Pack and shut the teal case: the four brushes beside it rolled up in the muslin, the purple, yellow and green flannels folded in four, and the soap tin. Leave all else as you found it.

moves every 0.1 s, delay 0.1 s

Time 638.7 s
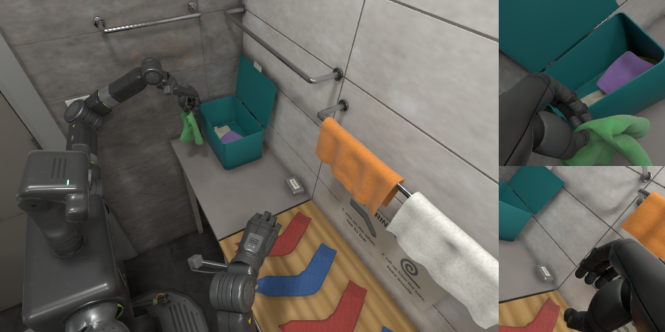C547 R506668347521583552531444577041t514519624i521575625m504575625r488575621l472577609e495696246 L441669485500600500412500452003t509461623i522444625m504442625r487447622l472447609e352655456

L496502524
L500502521e504494500
L504503518
L509504515500500501500
L513507512500501502500
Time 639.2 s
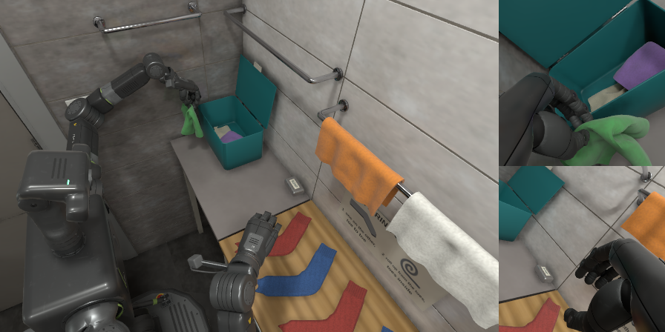C547 R506668347521583552531444577041t514519624i521575625m504575625r488575621l472577609e495696246 L441671497499600500413499451003t509461623i522444625m504442625r487447622l472447609e355653456

L516507511500501502500
L516508510
L516508509499500501500
L516507509499500502500
L515507509
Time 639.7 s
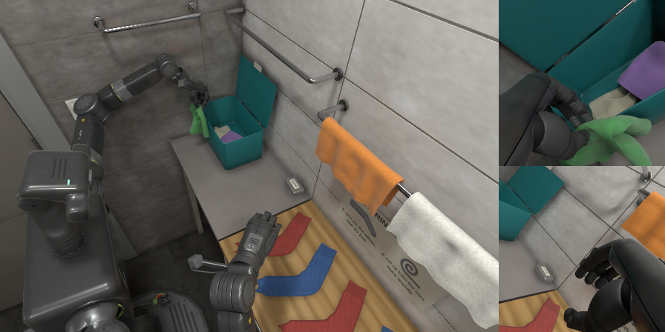C547 R506668347521583552531444577041t514519624i521575625m504575625r488575621l472577609e495696246 L449676502496600498412496452003t509461623i522444625m504442625r487447622l472447609e364648457

L515508508500501501500
L513509507499500501500
L512510506499500502500e518493500
L512510505e516495500
L512510505500500501500
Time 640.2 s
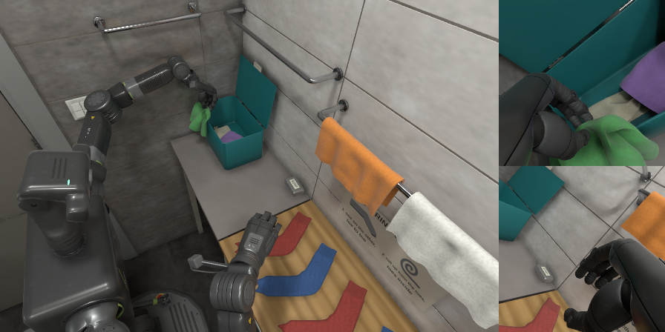C547 R506668347521583552531444577041t514519624i521575625m504575625r488575621l472577609e495696246 L456681506493600497412492453003t509461623i522444625m504442625r487447622l472447609e373646458

L511510505500500501500
L511510506500500501500
L509508504500500501500
L506505502
L503501500500500500500
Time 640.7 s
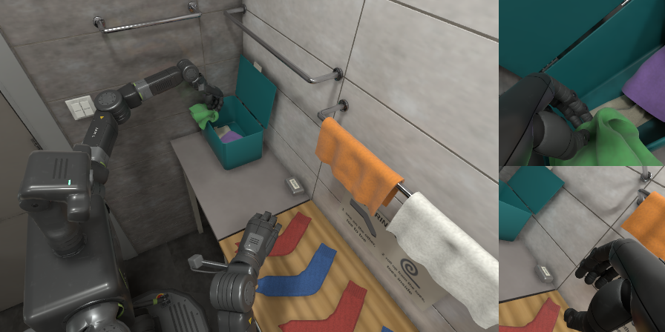C547 R506668347521583552531444577041t514519624i521575625m504575625r488575621l472577609e495696246 L462687509491600496412490453003t509461623i522444625m504442625r487447622l472447609e380646458

L501500500
hold
hold
hold
hold
